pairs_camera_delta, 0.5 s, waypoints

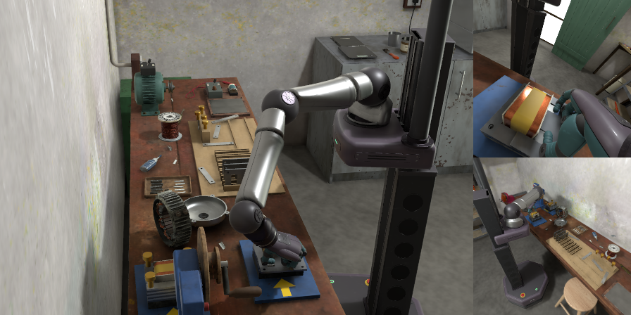R 118 276 1502, -6 75 66, 99 -5 15, 25, tips 18 19 108, 17 72 109, 6 45 63, -11 43 56, -22 42 50. Base. Camera 994, 2 -89 -46

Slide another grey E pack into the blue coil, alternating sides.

position x=+1 y=-2 z=-17 rotation rx=-4.2 ry=+0.2 rz=-0.4 grip=+3 thumb thumb_x=-1 thumb_y=-1 thumb_z=-1 index index_x=-1 index_y=+3 index_z=-1 middle middle_x=+0 middle_y=-1 middle_z=+9 ring ring_x=+0 ring_y=-3 ring_z=+7 little little_x=+1 little_y=-2 little_z=+5 | base forward=+0 left=+0 turn_left=+0.0
